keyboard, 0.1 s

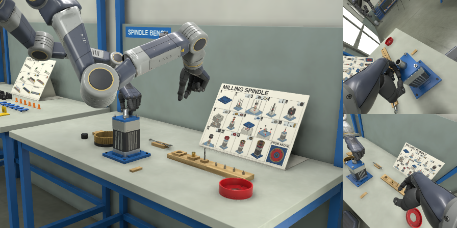R 42 230 1283, -29 94 17, 49 -1 87, 12, tips 15 28 125, 15 66 125, 6 44 74, -10 40 66, -21 39 60. L -174 373 1607, 0 100 0, -62 0 79, 0, tips 17 -35 105, 20 -57 107, 7 -44 66, -10 -42 59, -22 -41 53. Base. Camera 1382, 0 22 98, 100 -1 0

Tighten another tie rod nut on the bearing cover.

R> x1 L> q5 z5 thumb 1 1 0
